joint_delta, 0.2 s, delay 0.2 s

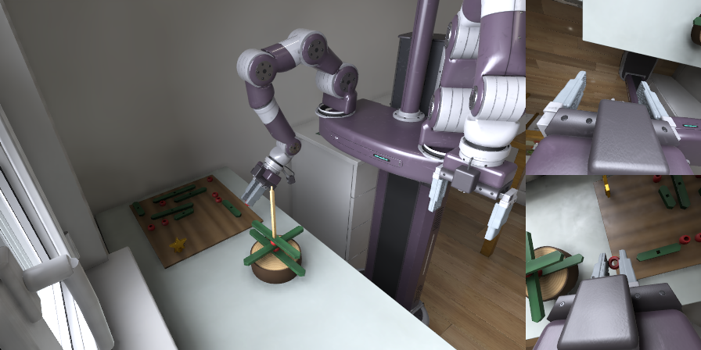R joints 7 46 42 119 1 -73 0, 397 -235 894, 70 -10 -70, -14 -99 0, 23. L joints 35 -4 21 123 0 40 -35, 282 347 1120, 0 0 -100, 0 -100 0, 94. Torso joints 805. Base. Camera 842 544 1529, -47 -71 -52, -81 58 -6

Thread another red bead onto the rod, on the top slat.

R399358428590496620500491 L501500500500501500499500 B500500500
